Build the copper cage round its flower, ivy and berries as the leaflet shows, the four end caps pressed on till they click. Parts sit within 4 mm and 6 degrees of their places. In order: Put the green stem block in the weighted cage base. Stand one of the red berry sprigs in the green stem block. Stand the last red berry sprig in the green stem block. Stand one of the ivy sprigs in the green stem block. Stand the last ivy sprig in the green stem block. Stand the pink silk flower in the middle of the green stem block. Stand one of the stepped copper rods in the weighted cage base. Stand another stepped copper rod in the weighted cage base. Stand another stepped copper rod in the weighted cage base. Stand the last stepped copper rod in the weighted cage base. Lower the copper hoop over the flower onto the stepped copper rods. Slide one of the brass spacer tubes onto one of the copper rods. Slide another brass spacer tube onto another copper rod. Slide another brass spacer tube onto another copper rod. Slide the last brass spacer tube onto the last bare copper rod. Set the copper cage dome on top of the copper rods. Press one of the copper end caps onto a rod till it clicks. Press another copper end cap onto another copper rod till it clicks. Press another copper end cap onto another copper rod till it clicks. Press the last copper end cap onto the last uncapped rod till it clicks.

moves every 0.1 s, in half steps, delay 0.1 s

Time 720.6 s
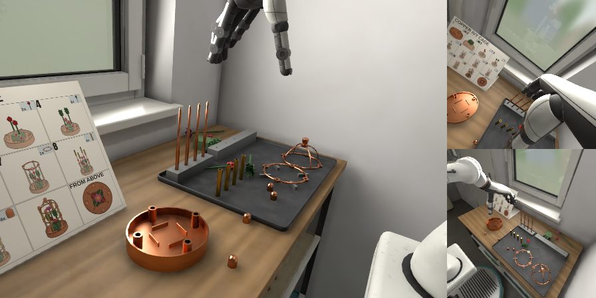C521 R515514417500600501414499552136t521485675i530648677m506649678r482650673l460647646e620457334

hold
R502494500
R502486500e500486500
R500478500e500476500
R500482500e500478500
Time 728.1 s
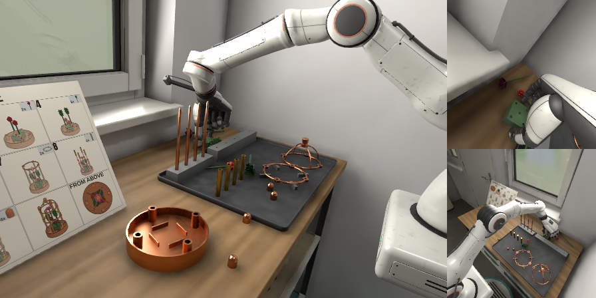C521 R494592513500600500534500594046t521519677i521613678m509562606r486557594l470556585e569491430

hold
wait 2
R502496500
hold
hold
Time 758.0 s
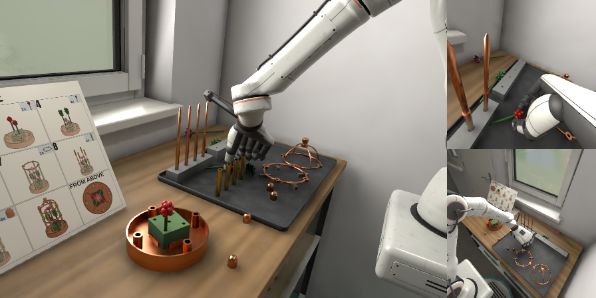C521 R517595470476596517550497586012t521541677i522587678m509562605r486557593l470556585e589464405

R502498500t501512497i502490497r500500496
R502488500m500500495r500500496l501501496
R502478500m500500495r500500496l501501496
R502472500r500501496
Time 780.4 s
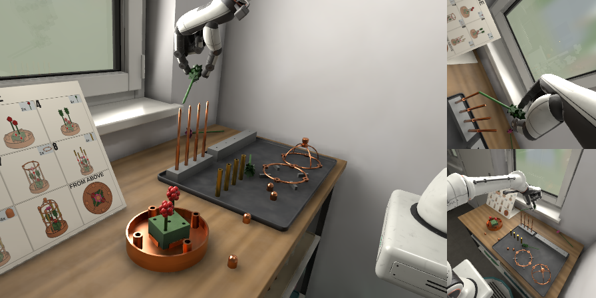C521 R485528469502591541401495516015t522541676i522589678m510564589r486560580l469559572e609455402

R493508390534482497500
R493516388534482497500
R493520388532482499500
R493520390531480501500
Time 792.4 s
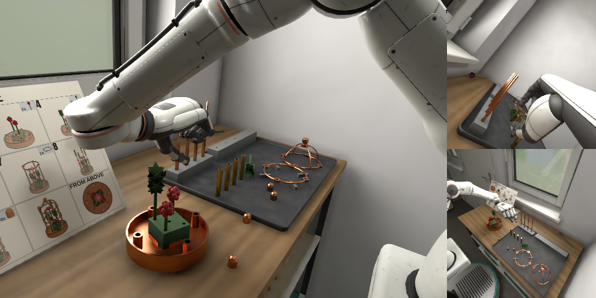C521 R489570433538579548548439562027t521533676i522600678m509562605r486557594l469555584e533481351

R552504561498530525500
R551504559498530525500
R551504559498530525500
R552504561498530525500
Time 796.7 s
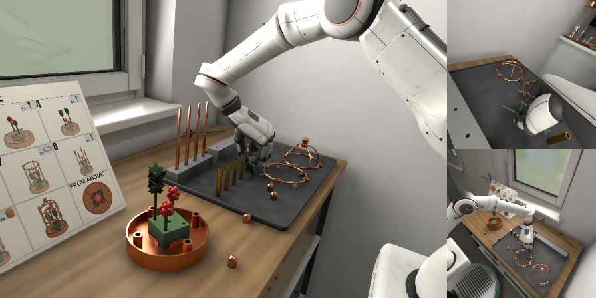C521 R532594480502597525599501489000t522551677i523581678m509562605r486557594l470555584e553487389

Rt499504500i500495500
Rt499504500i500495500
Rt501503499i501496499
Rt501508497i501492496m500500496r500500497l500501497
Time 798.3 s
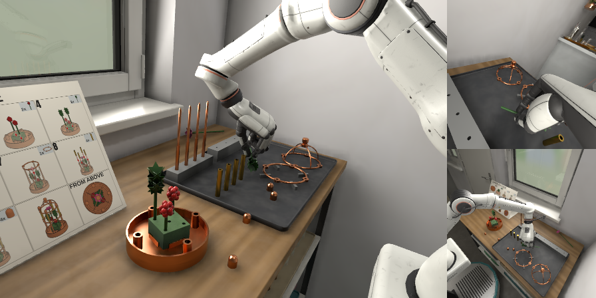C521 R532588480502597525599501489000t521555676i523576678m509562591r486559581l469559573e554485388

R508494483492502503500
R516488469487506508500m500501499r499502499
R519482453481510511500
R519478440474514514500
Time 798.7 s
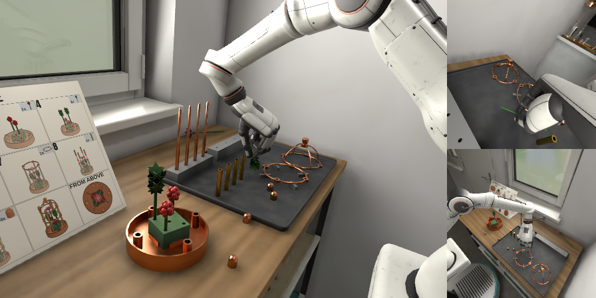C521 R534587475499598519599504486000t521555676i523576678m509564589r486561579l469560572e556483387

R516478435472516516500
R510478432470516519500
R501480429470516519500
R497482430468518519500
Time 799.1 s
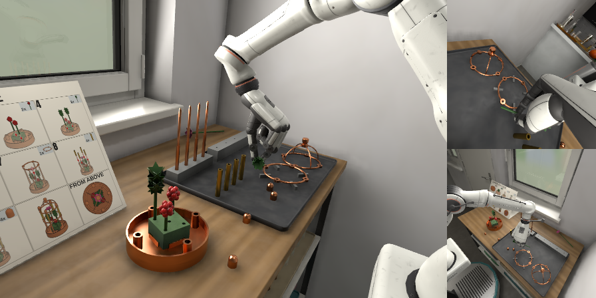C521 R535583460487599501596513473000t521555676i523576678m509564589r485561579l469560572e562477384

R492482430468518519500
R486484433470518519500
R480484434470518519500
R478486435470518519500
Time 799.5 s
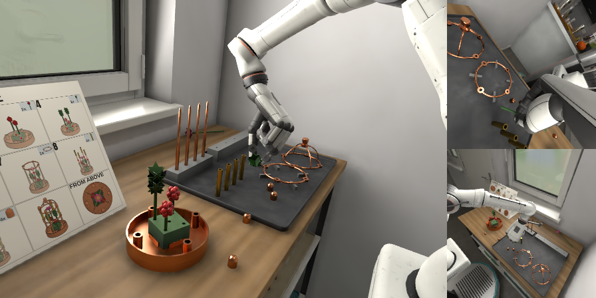C521 R532579445472595484589519458000t521555676i523576678m509564589r485561579l469560572e566473383

R476488433470518519500
R474486433470518519500
R474486433470518519500
R474486435472518518500
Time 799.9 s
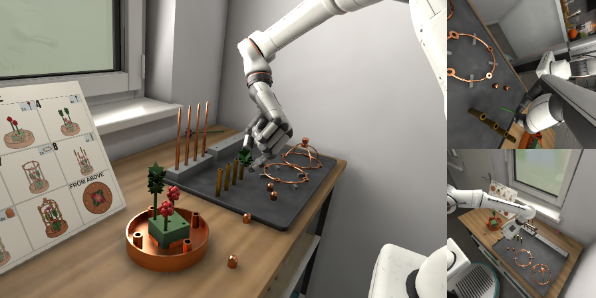C521 R525576430456585470579521442000t521555676i523576678m509564589r485561579l469560572e569472382

R472488435472518518500
R470486436472520518500
R468486434470520519500
R468486434473520520500
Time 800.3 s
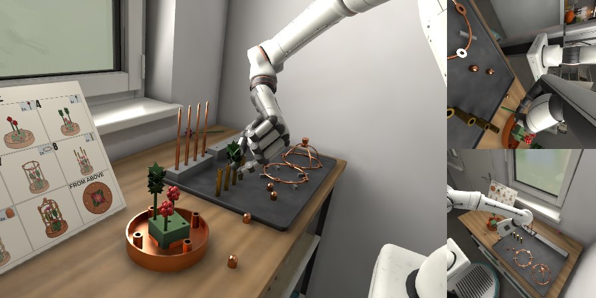C521 R517573416441571463567518428000t521555676i523576678m509564589r485561579l469560572e572470381

R468486436473520520500
R468484436474522518500
R468486434474522518500
R468486434474522518500
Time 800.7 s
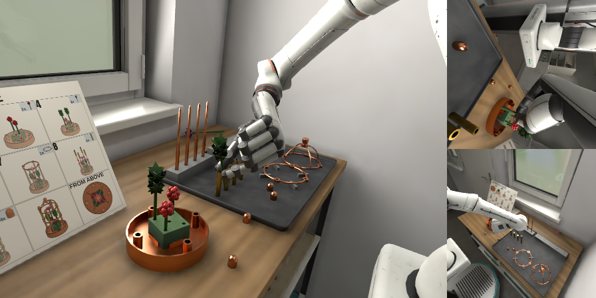C521 R508570402426555462552512416000t521555676i523576678m509564589r485561579l469560572e574467378

R466486434474522518500
R466488434475522520500
R464494433477524520500
R466500436478524517500
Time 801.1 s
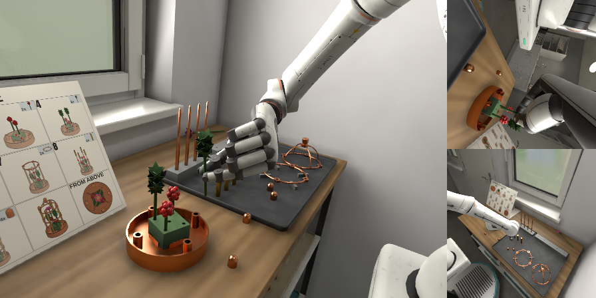C521 R499566389413537467536502407000t521555676i523576678m509564589r485561579l469560572e575465375

R472510446480520513500
R480520459485514510500
R488530474491508507500
R496532486
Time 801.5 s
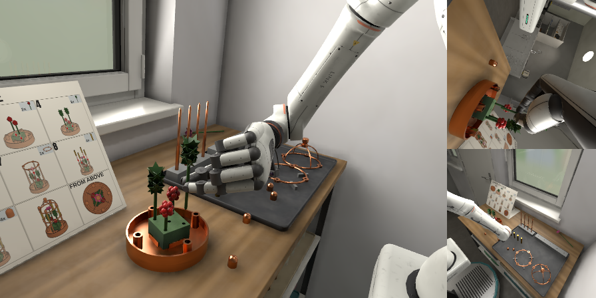C521 R492569379406525476524494403000t521555676i523576678m509564589r485561579l469560572e573466375

R501522496498502500500
hold
R502500500500500500500t503513496
hold
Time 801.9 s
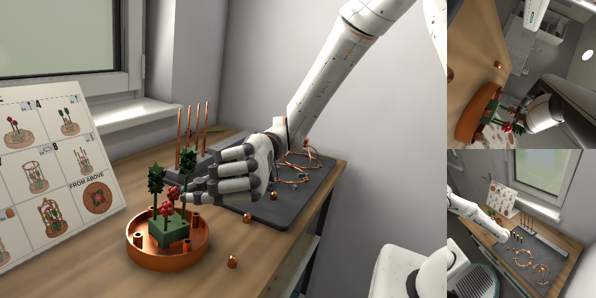C521 R492572378406524476522493403000t521555676i523576678m509564589r485561579l469560572e571468378

hold
R504502497
R506506497500500498500
R504508499
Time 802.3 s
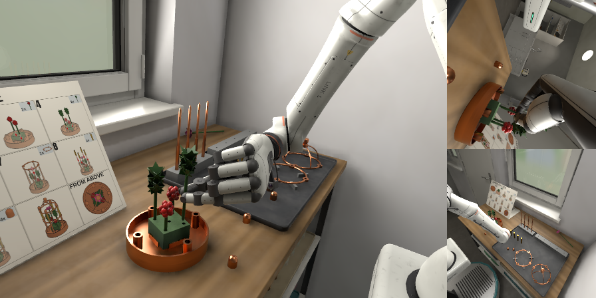C521 R492573378406524476523493403000t522555676i523576678m509564589r485561579l469560572e571468378

R502508500
R502510500
R502510500
hold
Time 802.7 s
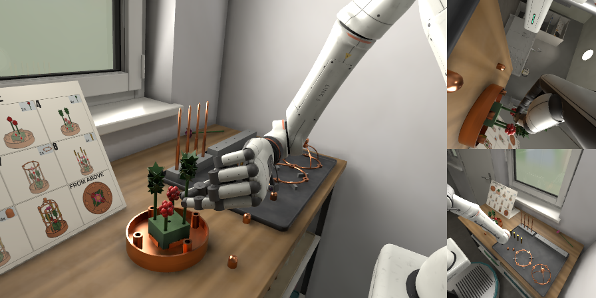C521 R493575378406525476523492403000t522555676i523576678m509564589r485561579l469560572e570469379

hold
hold
R502500498
R500510498
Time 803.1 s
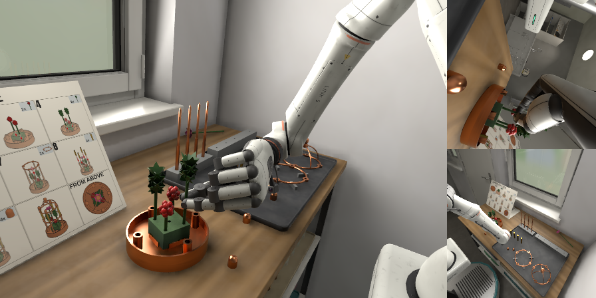C521 R493576378406525476523492403000t522555676i523576678m509564589r485561579l469560572e570470380

R500522498502500500500
R500528500
R502526500
R502520498
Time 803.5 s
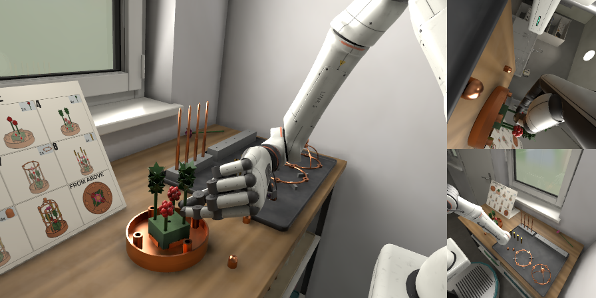C521 R492581378406525476523493403000t522555676i523576678m509564589r485561579l469560572e569472382

R502514498
hold
R502502500500500498500
hold
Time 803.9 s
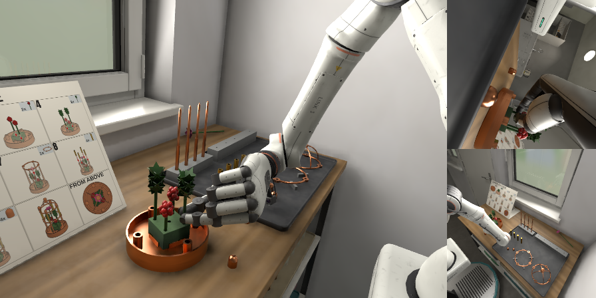C521 R493583378406525476523493403000t522555676i523576678m509564589r485561579l469560572e567474384

hold
Rt502509497i501491497
R502498500t501503499i501497499
Rt500499500i500501500
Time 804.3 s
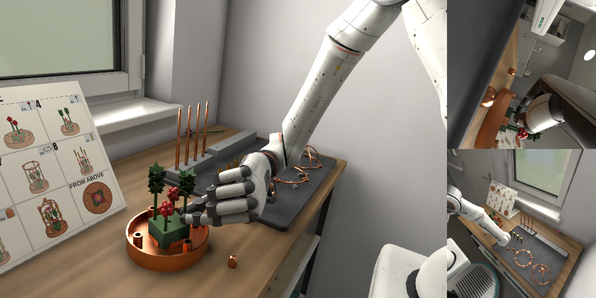C521 R493583378406526476523492403000t522555676i523576678m509564589r485561579l469560572e567474384

R504496499t500499500i500501500
Rt500498500i499502500
R506496501t500498500i499502500
R519488505t500495500i499507500m500499502r500499502l500499502
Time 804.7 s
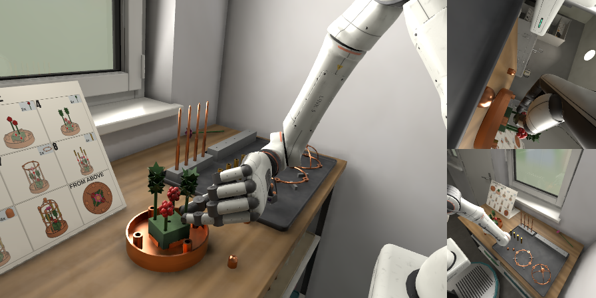C521 R493583378406526476523493403000t521552676i523578678m509564589r485561579l469560572e568474384

R532478509502500502500t500489500i498512500m500501505
R537470517507496503500t500485500i499517500m500499507r500497508l501497507
R532466525511492504500t500485500i499516500m500498511r500498505l502496506
R520464537518488509500t500491500r501496506l501498507
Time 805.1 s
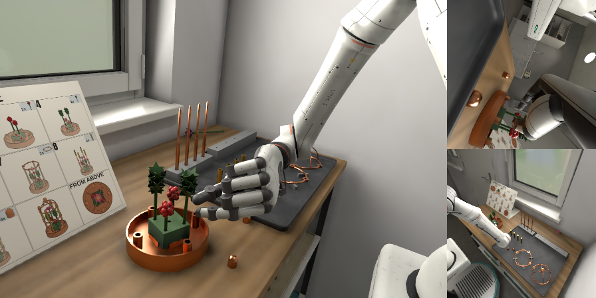C521 R500578381406525476524496403017t521539676i522593678m509564595r486558585l469557577e572471382

R509464543526484512500m500501505r501497505l500500504
R499466545530480512500m500500503r500498504l500501504
R493466546530480512500r500500503
R491468546530480514500l501500502
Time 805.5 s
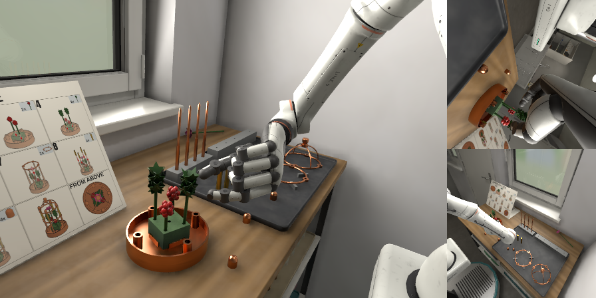C521 R502571390408524469535517408027t521533676i521600678m509563603r486555591l469556583e576467379

R489468546530480514500m499500502r500501502l501499501
R488470544530482514500l501499501
R486472545530482514500r499501502
R488472544530482514500m500500501
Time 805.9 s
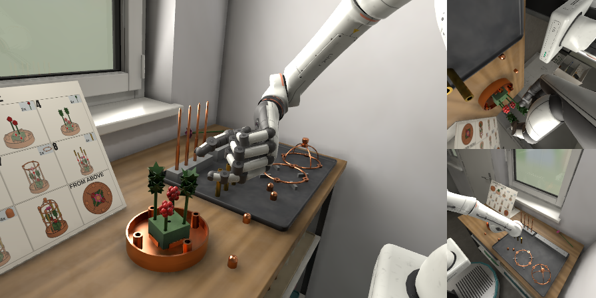C521 R500564400411523461546541421027t521533676i521600678m509562605r486556593l470555584e576466377

R488470544530482514500r500501501
R488470544530480512500
R486470545530480512500
R485470547530482512500
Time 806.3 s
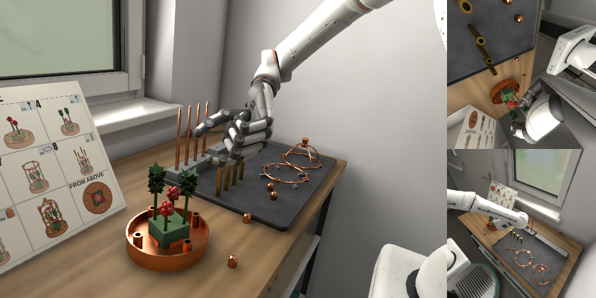C521 R498558409416525452552561440027t521533676i521600678m509562605r486557594l470555585e575466377

R486470545530482514500
R488472544530480512500
R489472546530480512500
R486472545528480512500
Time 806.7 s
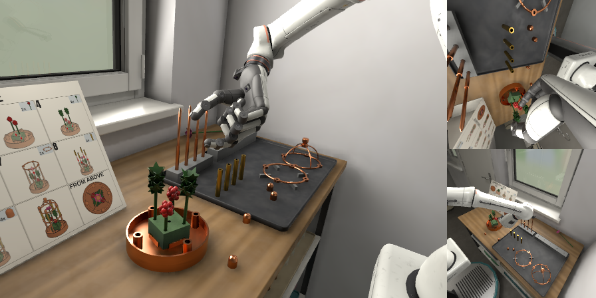C521 R495552420422530446554576465027t521533676i521600678m509562605r486557594l470555585e574467377

R486470545530480512500
R486470545530480512500
R488470544530480510500
R488472544530480510500
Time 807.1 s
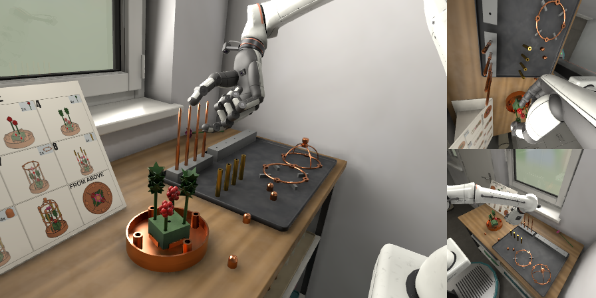C521 R493547430429537441552585491027t521533676i521600678m509562605r486557594l470555585e572468378

R486470545530480510500
R487470546530480510500
R487472546530480510500
R487474546530480510500
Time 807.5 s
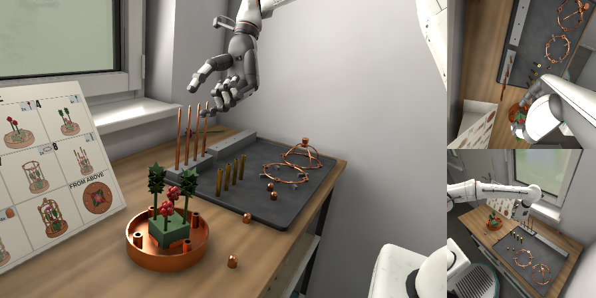C521 R491541440436547438546587519027t521533676i521600678m509562605r486557594l470555585e570470380

R486474545530478510500
R485476547530478510500
R483482547529478508500
R481488549531478507500
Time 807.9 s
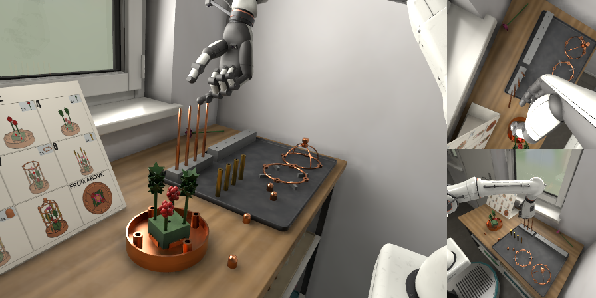C521 R488537451445557439535582545027t521533676i521600678m509562605r486557594l470555585e568472382

R481494549529478508500
R486502553529478506500
R490510556529478506500
R493518558531476505500
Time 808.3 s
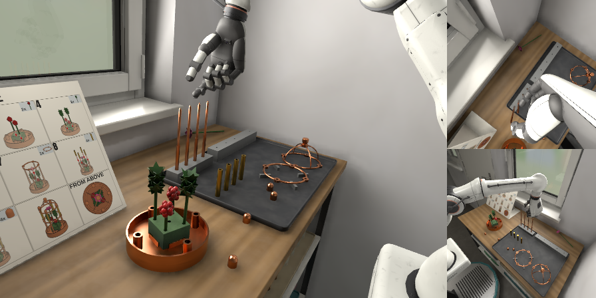C521 R485537462454568443523571567027t521533676i521600678m509562605r486557594l470555585e565476385

R495524557531478503500
R496528557529478504500
R499530561529476502500
R499532561529478502500
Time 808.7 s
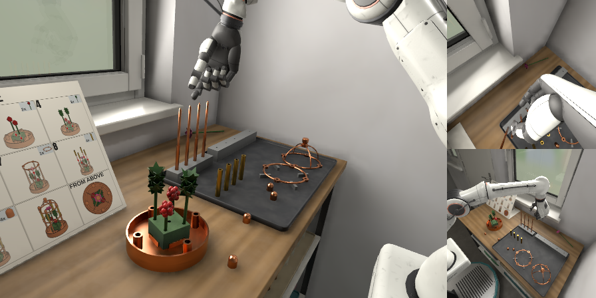C521 R485543476463579450507555583027t521533676i521600678m509562605r486557594l470555585e563480389

R499534561531478501500
R499534561531476501500
R499536559530476499500
R499536559530478499500
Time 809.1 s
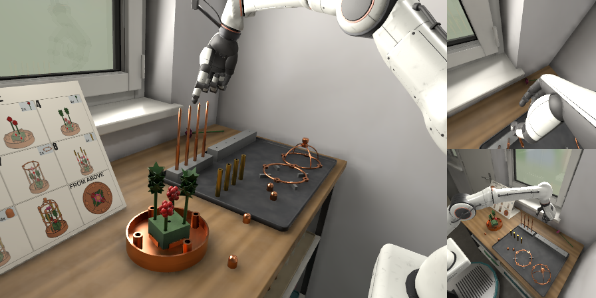C521 R485550490473588462490537592027t521533676i521600678m509562605r486557594l470555585e562485393

R499536559531478501500
R499538561530476499500
R499538561530478499500
R499538561530478499500
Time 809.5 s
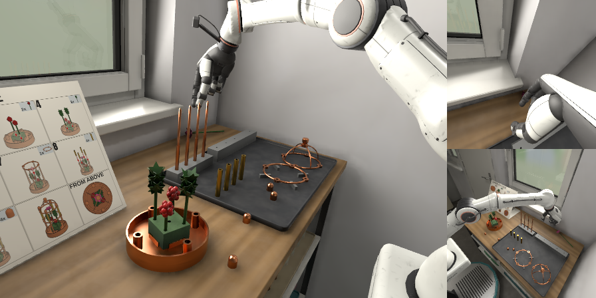C521 R486559504481596477472517595027t521533676i521600678m509562605r486557594l470555585e561491397

R499538561530478499500
R497542559532476497500
R496544557532478497500
R495546557532478499500
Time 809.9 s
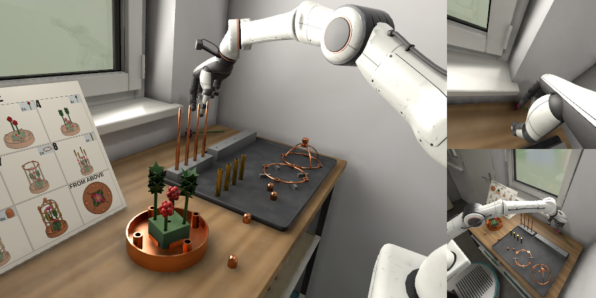C521 R485568518487599495455499589027t521533676i521600678m509562605r486557594l470555585e560498402

R493550558532478497500
R490558556530480498500
R487564550528482498500
R490562538520488499500
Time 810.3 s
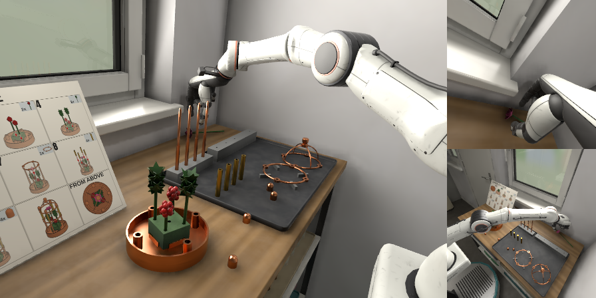C521 R484579532491599514441483579027t521533676i521600678m509562605r486557594l470555585e559509407

R491550524512494502500
R495526509507498503500
hold
hold
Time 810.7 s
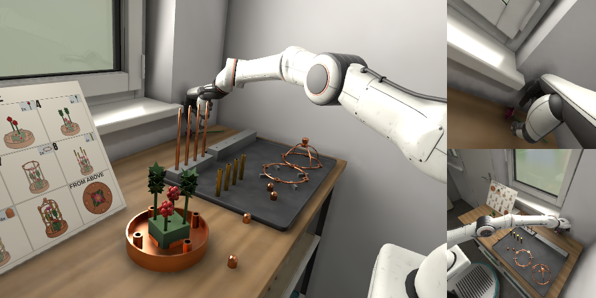C521 R482587537491597521437478574027t521533676i521600678m509562605r486557594l470555585e559519410

R502498498
Rt500502500i500497500
R502506500t500504500i500495500
R500512500t500504500i500495500
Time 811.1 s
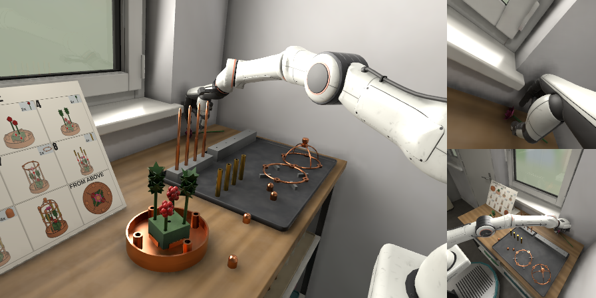C521 R483588537490597522437477574025t521534676i522599678m509562605r486557594l470555585e559519410

R500516500t500504500i500494500
R500514500500502500500t500503500i500494500
R500514500t500503500i500494500
R498512500t500503500i500494500
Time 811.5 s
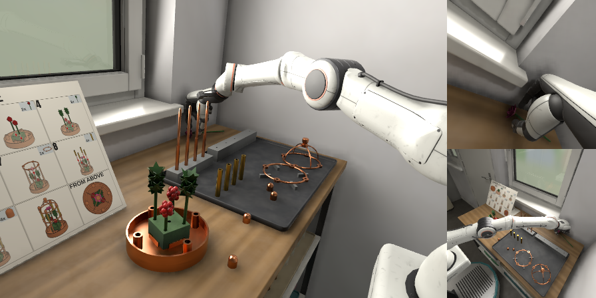C521 R482591538490597521438478575017t521539676i522592678m509562605r486557594l470555585e558522410

R498512500t500504500i500494500
R500514500t500504500i500494500
R500506500t500504500i501494500
Rt500503500i501494499
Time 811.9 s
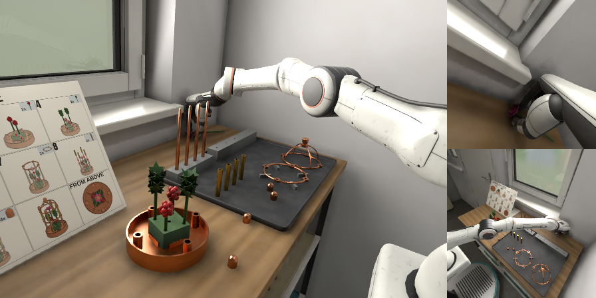C521 R482594539490597521438477575009t522543676i522585679m509562606r486557594l470555585e558526411

Rt500504500i501494500
Rt500504500i500495500
Rt500504500i500495500
Rt499504500i500494500
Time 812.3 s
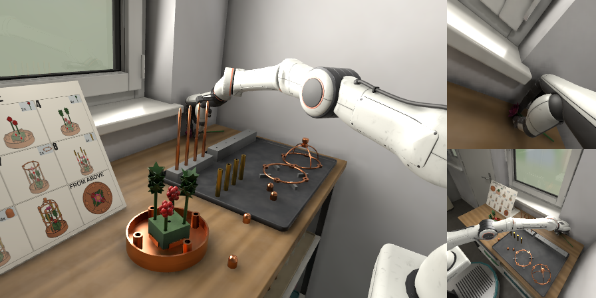C521 R482594539490597521438478575001t522548676i523578679m509562606r486557594l470555585e558526411

Rt499504500
R502498498t500504500
Rt500501500i500497499
Rt501505498i502492497m500500498r500500498l500500499
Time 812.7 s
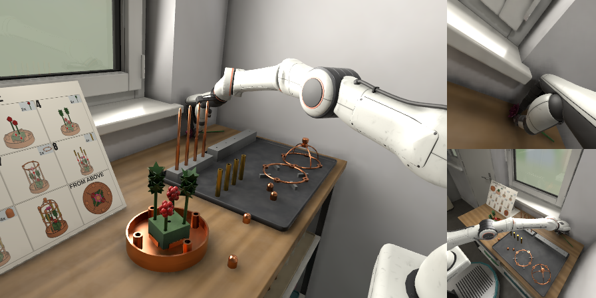C521 R482595539490597521438477575000t521551677i523575679m509562606r486557594l470555585e558526411

Rt501510496i502487495m500499495r500500496l501500496
Rt501514496i502486495r500500496
Ri502488496m500500495r500500496l501501496
R500494498m500500495r500500496l501501496
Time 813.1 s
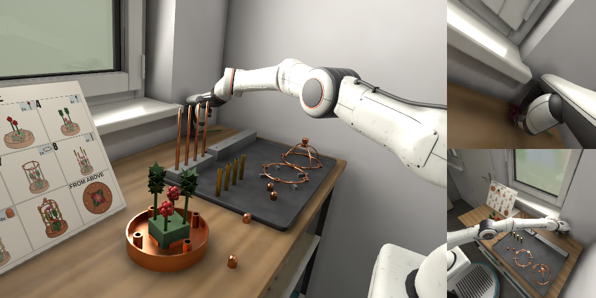C521 R482595539490597521438477575000t521552676i524572678m509561601r486557590l470555581e558526411

R500484498t502512496i502487495r500500496
R501474496m500500496r500501496l500501497
R502468498m500500496r499501496l500501497
R502474498
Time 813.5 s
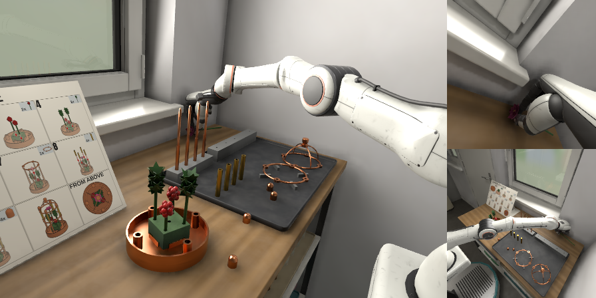C521 R482591539490597521438477575000t521552676i524572678m509561595r487557585l470557577e558525411

R502486498t502513496i502488496m501500496r499501496l500501497
R499492496
Rm500501497r500502498l500501498
hold
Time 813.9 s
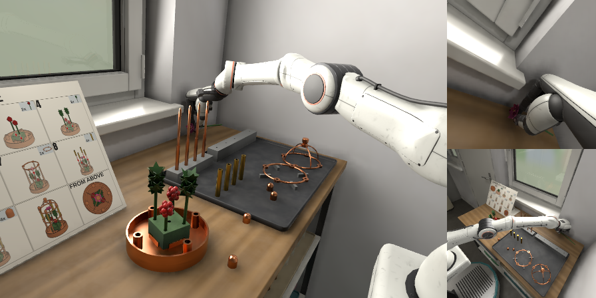C521 R482589539490597521438477575000t521552676i524572678m510562591r486558581l469558573e558524411

Rm500502498r500502499l500501499
R502496498
R506484487496498503500r499502499
R510468472490498503500
R517446453484496504500
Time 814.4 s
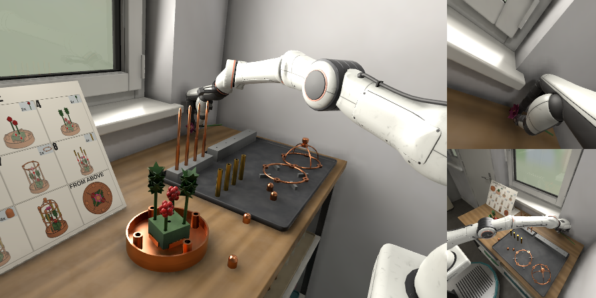C521 R482588537489598519438478575000t521552676i524572678m509564589r486561580l469559572e559522411

R521434436479494505500
R523426426475494506500
R520424420473494506500
R518426418473492506500
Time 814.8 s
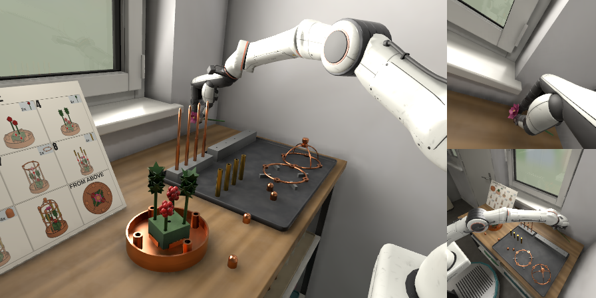C521 R486574523484599505436486575000t521552676i524572678m509564589r485561580l469559572e563503406

R518428416473492508500
R520430416473492508500
R520432418473492508500
R518432416473492508500
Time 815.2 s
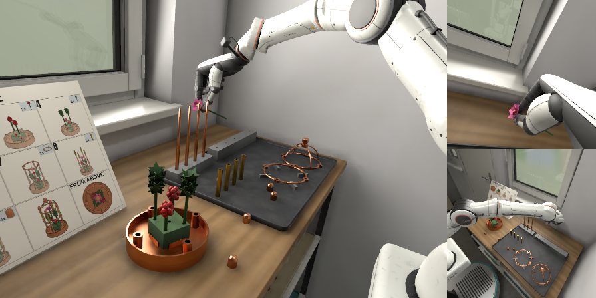C521 R489559504477597487433494574000t521552676i524572678m509564589r485561580l469559572e568488399

R518434416473492508500
R517436414473490510500
R519440414473490510500
R519446410471490510500
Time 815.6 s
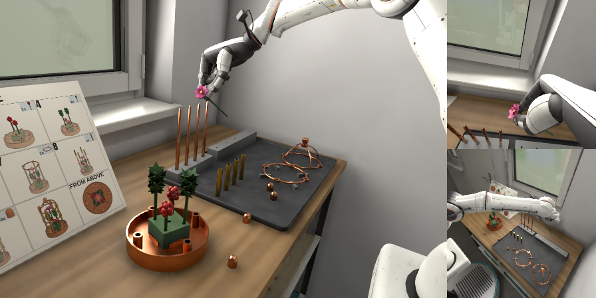C521 R492546486471591470429501570000t521552676i524572678m509564589r485561580l469559572e574477391

R516452407471490510500
R509462401470490513500
R503470398468490513500
R499480399468488515500
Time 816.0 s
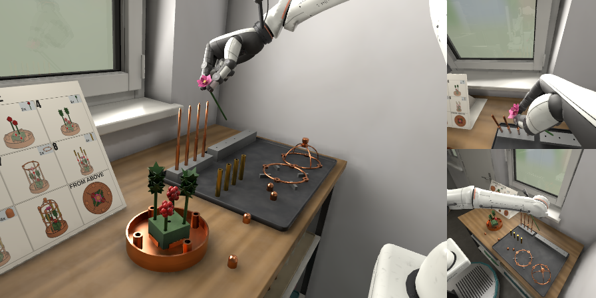C521 R493536464465580451425507565000t521552676i524572678m509564589r485561580l469559572e578469383

R494484396466488515500
R490488396466488515500t503513496
R488492397466488515500
R488496395466488517500
